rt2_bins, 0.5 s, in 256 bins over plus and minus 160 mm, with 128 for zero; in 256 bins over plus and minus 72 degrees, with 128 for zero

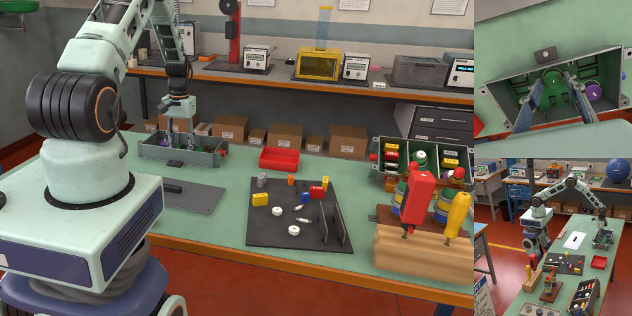R 589 66 38, 0 0 -100, 1 100 0, 51. Base. Camera -426 -371 555, 87 20 -45, 24 -97 3

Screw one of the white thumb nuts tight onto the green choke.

0 127 127 142 128 128 128 161 128 128 128
